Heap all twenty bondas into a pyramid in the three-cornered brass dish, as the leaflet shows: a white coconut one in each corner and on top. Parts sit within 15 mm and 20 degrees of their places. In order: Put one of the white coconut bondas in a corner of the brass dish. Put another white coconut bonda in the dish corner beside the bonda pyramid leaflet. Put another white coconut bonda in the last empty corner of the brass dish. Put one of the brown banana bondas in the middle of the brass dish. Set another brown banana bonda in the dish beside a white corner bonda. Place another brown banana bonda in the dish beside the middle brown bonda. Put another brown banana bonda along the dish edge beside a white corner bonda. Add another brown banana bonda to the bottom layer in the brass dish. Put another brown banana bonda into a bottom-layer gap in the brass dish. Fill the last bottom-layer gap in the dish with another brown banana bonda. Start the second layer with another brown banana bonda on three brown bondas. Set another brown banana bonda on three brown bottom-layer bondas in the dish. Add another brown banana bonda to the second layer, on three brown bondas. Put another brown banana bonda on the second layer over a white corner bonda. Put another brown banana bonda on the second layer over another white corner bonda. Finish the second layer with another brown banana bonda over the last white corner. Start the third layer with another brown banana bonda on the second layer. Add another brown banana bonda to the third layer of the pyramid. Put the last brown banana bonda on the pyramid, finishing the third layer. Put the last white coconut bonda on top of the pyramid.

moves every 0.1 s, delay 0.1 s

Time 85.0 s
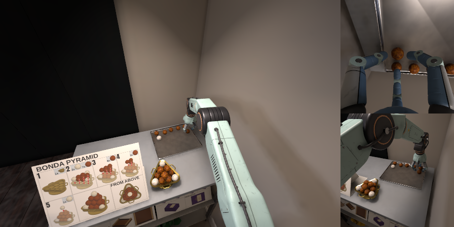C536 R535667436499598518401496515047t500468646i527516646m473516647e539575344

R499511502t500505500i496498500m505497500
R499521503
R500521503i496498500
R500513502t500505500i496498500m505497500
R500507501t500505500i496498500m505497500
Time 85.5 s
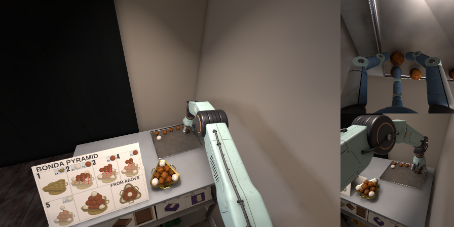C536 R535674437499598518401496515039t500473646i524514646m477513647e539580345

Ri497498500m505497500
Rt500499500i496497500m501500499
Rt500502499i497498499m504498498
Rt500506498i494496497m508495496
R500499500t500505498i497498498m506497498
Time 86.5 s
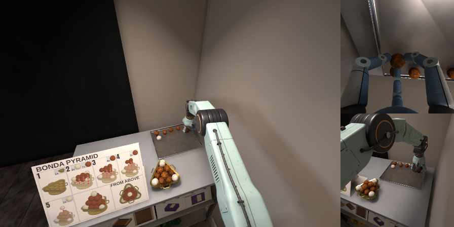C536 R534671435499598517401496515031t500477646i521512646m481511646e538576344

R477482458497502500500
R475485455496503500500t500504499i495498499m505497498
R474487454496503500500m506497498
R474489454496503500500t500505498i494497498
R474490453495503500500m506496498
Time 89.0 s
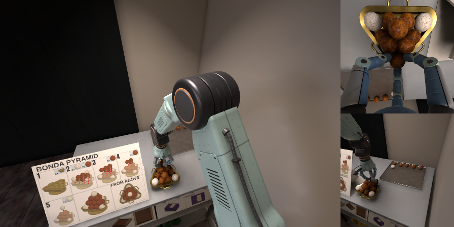C536 R489660357500600500405500530030t500477646i520512646m481511646e517532308

R501499500t500496500i503502500m497502500
R501492500t500493500i506503500m493504500
R500484501t500493500i507503500m493504500
R500482510i504502501
R500484520501499501500
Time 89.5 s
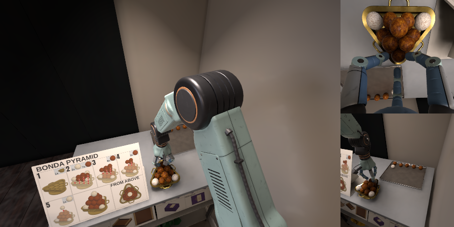C536 R490656358500600500405500530044t500470646i526515646m475515647e518530306

R500491534502499501500
R501498546504499501500
R501503551505499501500
R501505553506498501500
R501506552507498502500
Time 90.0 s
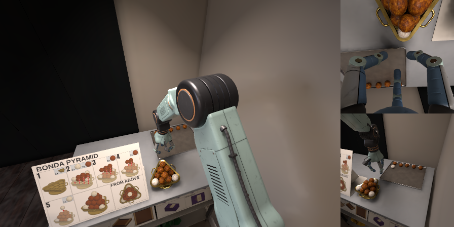C536 R490653378498600505404497528047t500468646i527516647m473516647e519536313

R501507552507498502500
R500509551507498502500
R500511553507498502500
R500512552507498502500
R500513551506498502500
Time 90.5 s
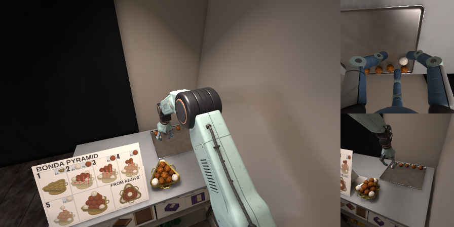C536 R491657407495599516403491524047t500468646i527516647m473516647e518551327

R500514547505499501500
R500516542
R499516529
R499514518502500501500
R499508508
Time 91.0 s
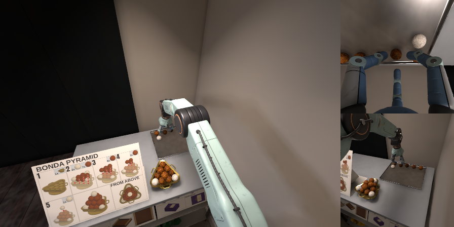C536 R491665430493597522403489522047t500468646i527516647m473516647e519573339

R500503502501500500500
hold
hold
R499512503t500504500i496497500m504497500
R499522505
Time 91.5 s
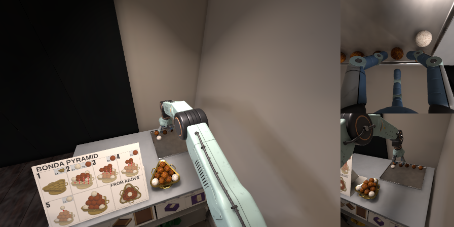C536 R491669433493597523403488521046t500469646i527515647m473515647e518578341

R499521505i496497500m504497500
R499514503t500504501i495498500m505498500
R500507501t500504501i495498500m505498500
Rt500504500i495498500m505498500
R500500500t500506500i495497500m505497500
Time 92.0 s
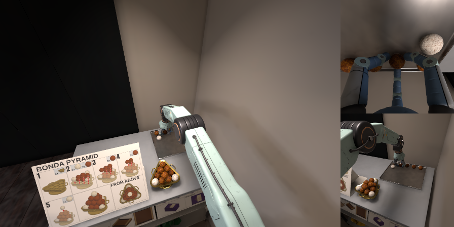C536 R490676434493597523403488521033t500475647i521512647m479512647e518584342

Rt500502499i498499499m502499499
Rt500505498i493496497m507496497
R500499500t500506497i492495496m508495496
R500494500
R500488498m507496497
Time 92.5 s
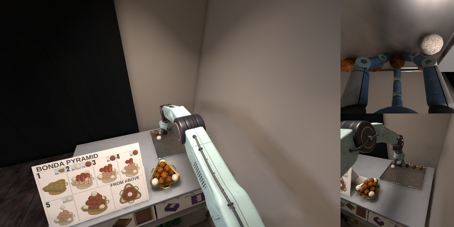C536 R490675434493597523403488521030t500477647i520511647m480511647e518584342

R503482488i493496497
R505479475499500500500
R506478463498500500500
R506479455497501499500
R506480451496501499500
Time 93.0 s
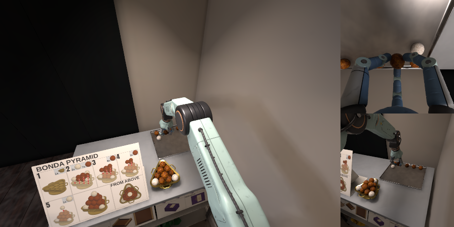C536 R492665422493597522403488522029t500477646i519511646m480511647e519566336

R504481449495501499500
R502483449495502498500
R501484449495502498500
R499486449494502499500
R498486449494502499500
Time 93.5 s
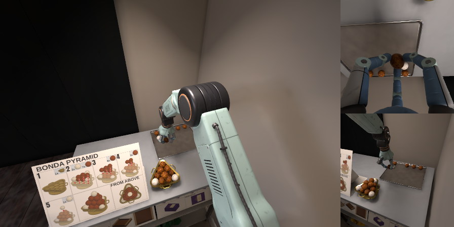C536 R494655391496599514404492526029t500477646i519511646m481511646e520540318

R496487450494502498500
R494489450495502498500
R492491448495501498500
R491493449495501499500
R489496449495502499500
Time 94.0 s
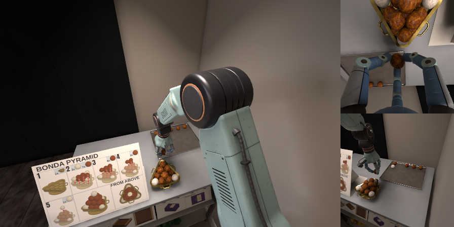C536 R491649365498600507404497529028t500477646i519511646m481511646e520529305

R488500451495502499500
R487506455496501499500
R488513463497500499500
R492519476498500500500
R495522487
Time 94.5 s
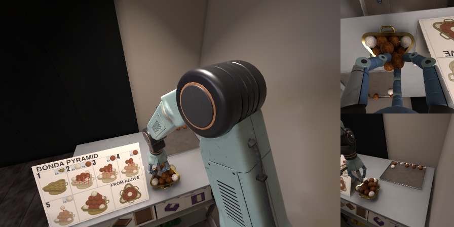C536 R484653341500600501405500531028t500477646i519511646m481511646e518524296

R497519495
R499513499
R500507500t500504499i494498498m507497497
hold
hold
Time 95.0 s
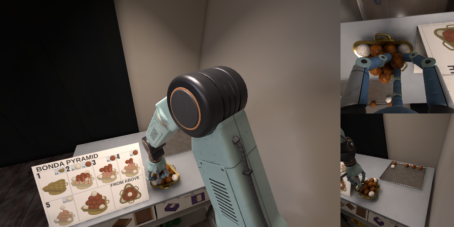C536 R483660339500600500405500531028t500478646i519511646m481511646e515527299

R500500500
Rt500503499i495498498m505497498
R500501500t500501499i498499499m502499499
R499502500t500499500i501500500m499501500
Rt500497500i503502500m497502500
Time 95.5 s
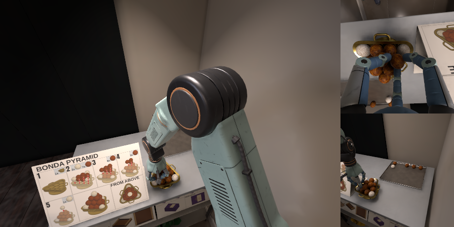C536 R483661339500600500405500531029t500477646i519511646m481511646e515527299

R500499500t500495500i505503500m496503500
R500491500t500491500i508505500m492504500
R501483502t500493500i506503500m494503500
R505482510t500496500
R510485520
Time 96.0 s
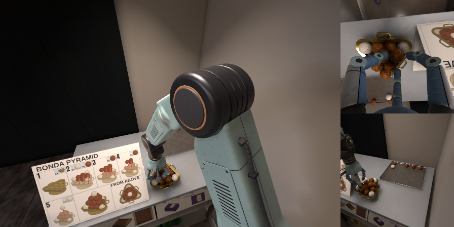C536 R484656340500600501405499531046t500468646i526516647m474516646e516526297

R516491533502500500500
R519496545504500501500
R519500549504500501500
R518502551505500501500
R516504551506500501500
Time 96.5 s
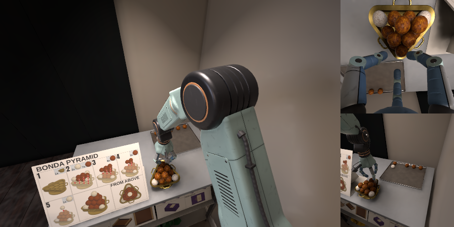C536 R494653364498600506405496531047t500468646i527516647m473516646e521529305

R515505552507500501500
R513505553507499501500
R511506552507499501500
R509507552507500501500
R508507552507500501500
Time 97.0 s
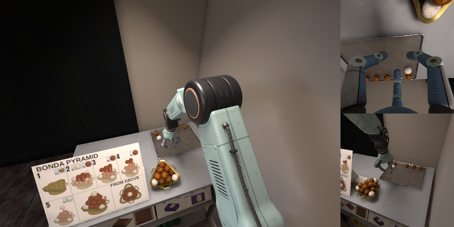C536 R501656393496598517405491529047t500468646i527516647m473516646e523539319

R506508553507500502500
R504509553507500502500
R503510553506500501500
R501512553505500501500
R499513549504499501500
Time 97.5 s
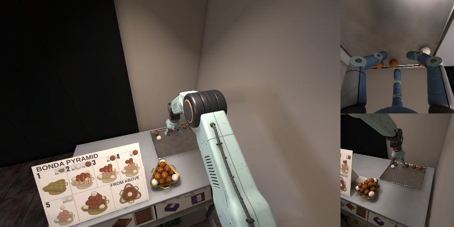C536 R504660420494596526405486528047t500468646i527516647m473516646e525552330

R497513544504500501500
R497513532503500500500
R497513521
R497508510
hold
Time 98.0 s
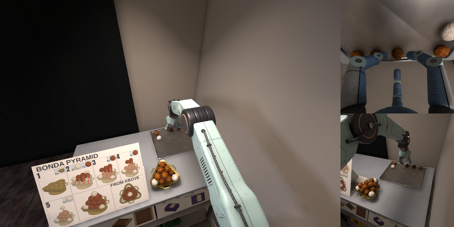C536 R503667438493595530405485527047t500468646i527516647m473516646e525575341

hold
hold
R499512504t500505500i496498500m504498500
R499523507
R499521507i496498500m504498500
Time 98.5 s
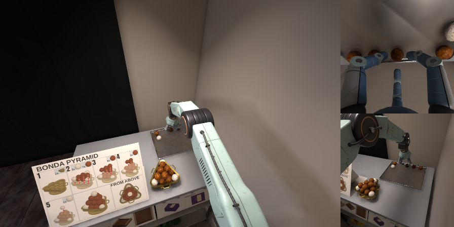C536 R503672440493595530405485527042t500471646i525514647m475515646e524580343

R499513505t500505500i496497500m504498500
R499507502t500505500i496497500m504497500
Ri496497500
Rt500505500i496498500m504497500
Rt500502499i497499499m502499499
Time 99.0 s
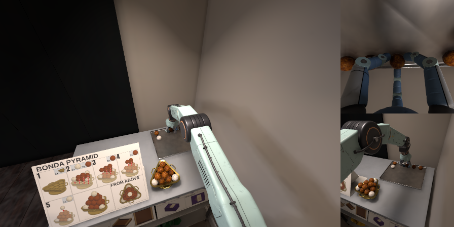C536 R502676441493595530405485527032t500476647i521512647m479512647e524584344

Rt500505498i493496497m506496497
Rm507496496
Rt500505498m507496497
R500499500m506497498
R501494500
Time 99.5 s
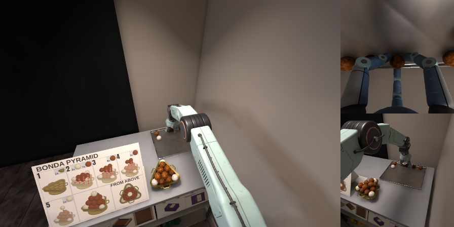C536 R502676441493595530405485527030t500477646i520511647m480511646e524584344

R501488498i494496497
R503482489
R506478478499500500500
R509477465497500500500
R510481456496500499500
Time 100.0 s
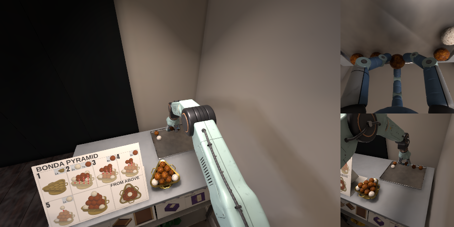C536 R504667434493595530405485527029t500477646i519511646m480511646e525572340

R509485452495500499500
R507488449494500499500
R506489449494501498500
R505490448494501498500
R503492448493500498500
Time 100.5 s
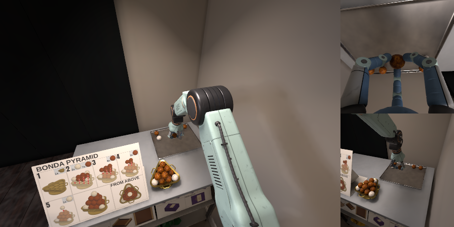C536 R508659407495597522405489529029t500477646i519511646m481511646e526548327

R501492448492500498500
R499493448492500498500
R498494448493500499500
R497495449494500499500
R496496448493500498500
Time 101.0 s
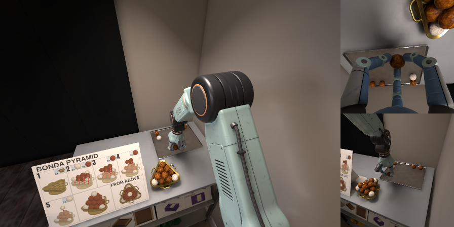C536 R508656378497599510405494530029t500477646i519511646m481511646e527534314

R494497449494500498500
R492498451495500499500i495495498m504498498
R491500455495500499500
R492503460496500499500
R493507469
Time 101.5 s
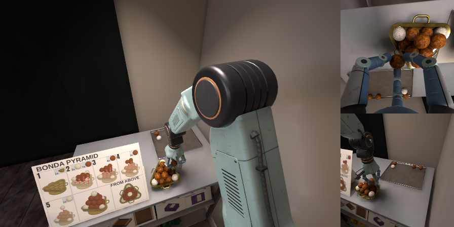C536 R505655351500600502405500530029t500477646i520510646m481511646e525525301

R494510478i496497498m503499499
R496511488t500503499i497497499m502500500
R499511496
R500507500499500501500
Ri496497498m502498499
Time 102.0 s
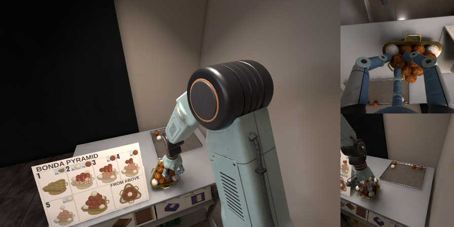C536 R503660343500600500405500530030t500477646i520511647m481512646e523525300

hold
hold
R500501500t500502499i498499499m501499499
R499502500t500501500i500500501m500501500
Rt500498500i502501500m498502500
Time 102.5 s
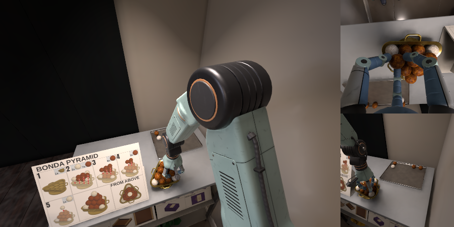C536 R502661343499600500405499530030t500477646i520511646m480512646e523525300

R500499500t500496500i504502500m497503500
R500491500t500492499i507504499m493504500
R500483501t500493500i506504500
R497482510
R493485521501498500500
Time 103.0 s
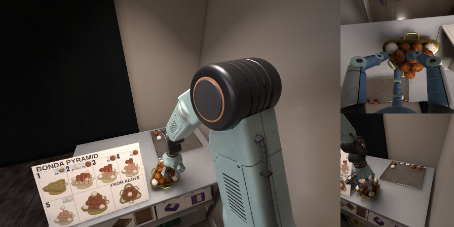C536 R502655345499600500405499530046t500469646i527515647m473516646e524523298

R488491536503496500500
R485497546504494500500
R484502551505492501500
R483504552507490501500
R483505550508490501500
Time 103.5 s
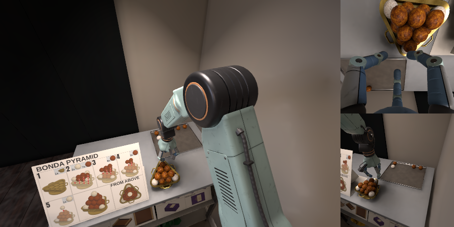C536 R494653369498600508402497518047t500468646i528516647m473516646e521531307

R483505550508490501500
R483507551508489502500
R484508552508488502500
R484508551508489501500
R483509551508490501500
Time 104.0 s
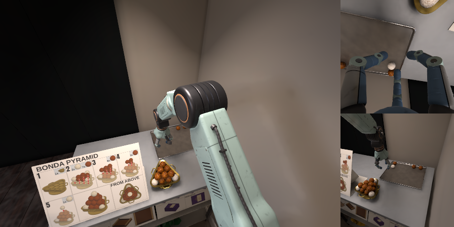C536 R486656395494598519400494498047t500468646i528516647m473516646e517541318

R483511550507491502500
R484512551506492502500
R485513548505494501500
R486515541504496501500
R489515530
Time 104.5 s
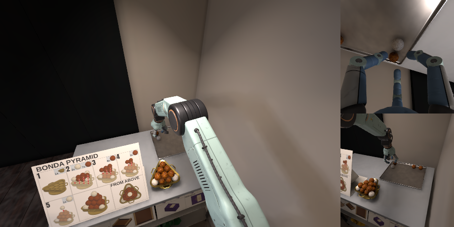C536 R477662422489596527402494483047t500468646i528516647m473516646e513561332

R493513520
R497507510
hold
R500500500501500500500
hold
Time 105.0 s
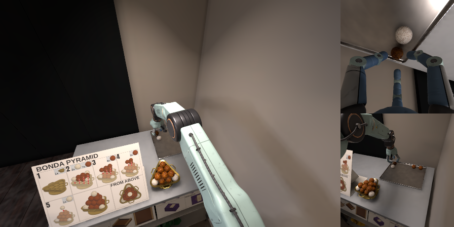C536 R475667430488595528402493482047t500468646i528516647m473516646e512574337

R500502500t500505500i495498500m503498500
R499513503
R499522506i495498500
R498521506t500505500i496497500m503498500
R498514505i496497500m503498500
